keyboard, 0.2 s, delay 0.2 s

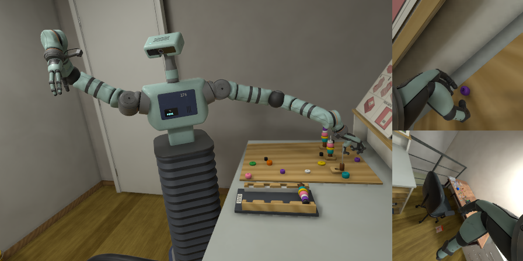R -482 52 864, 0 100 0, 19 0 -98, 81, tips 13 -10 103, 18 89 104, 3 90 105. L 667 523 1048, 0 100 0, -99 0 15, 18, tips 14 -18 91, 14 -60 92, 5 -36 63. Base. Camera 565, -4 29 96, 99 13 0

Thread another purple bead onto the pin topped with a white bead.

L> d2 f2 s1
